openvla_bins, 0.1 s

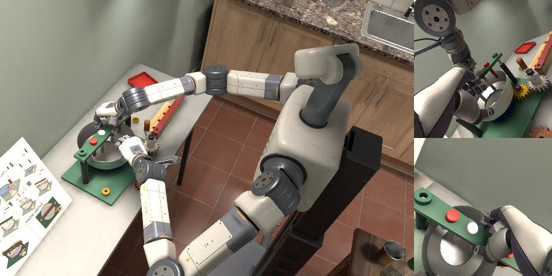R -362 -31 1357, -18 65 74, -89 -43 17, 35, tips 16 21 125, 24 71 125, 7 71 125, -10 43 56, -22 42 51. L -263 52 1306, -38 25 89, 34 93 -11, 40, tips 15 -20 125, 21 -74 125, 4 -74 126, -13 -75 122, -27 -77 109. Base. Camera 1227, 17 -65 -74

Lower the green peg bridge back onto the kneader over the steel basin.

127 129 130 128 128 128 54 128 128 128 128 128 128 128 128 128 128 128 128 128 128 128 128 128 128 128 128 128 105 128 128 128 128 128 128 128 128 128 128 128 128 128 128 128 128 128 128
